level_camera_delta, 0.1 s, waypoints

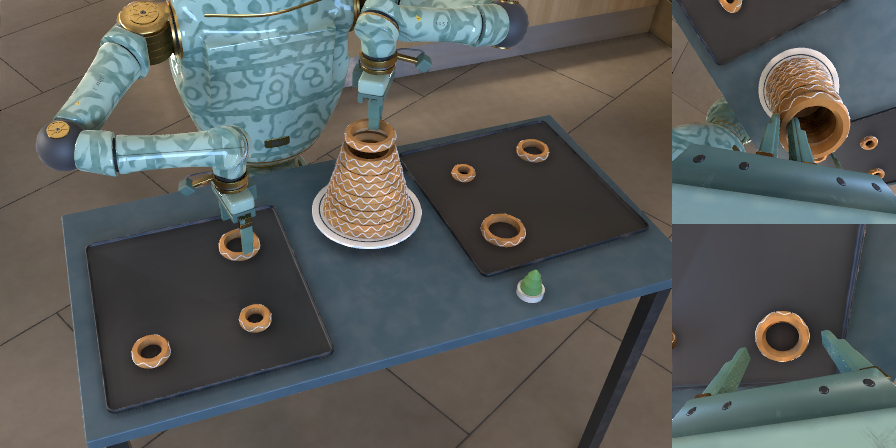R -196 1035 1098, 0 100 0, -47 0 88, 100. L 80 849 1215, 0 100 0, -27 0 -96, 13. Base. Camera 1084, 0 68 73, 100 0 0

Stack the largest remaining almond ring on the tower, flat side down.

R500499500500499500500 L500502500499501500495 B499500500
